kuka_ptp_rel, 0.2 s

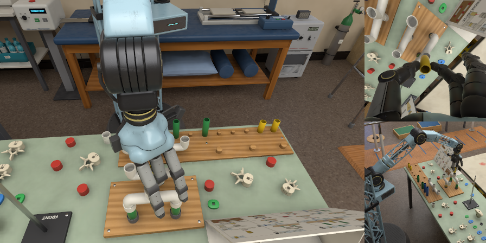R joints 18 52 -1 68 1 59 -27, 862 -271 975, 1 0 -100, 99 13 1, 21, tips 0 -24 175, 30 95 176, 0 21 178, -30 95 177. Torso joints 537. Base. Camera 1156 -356 1421, -63 37 -69, 49 87 2

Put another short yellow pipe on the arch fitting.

PTP_REL {A1 0.04, A2 0.21, A3 -0.01, A4 -0.32, A5 0.01, A6 0.11, A7 -0.04}
GRIP(6.2)
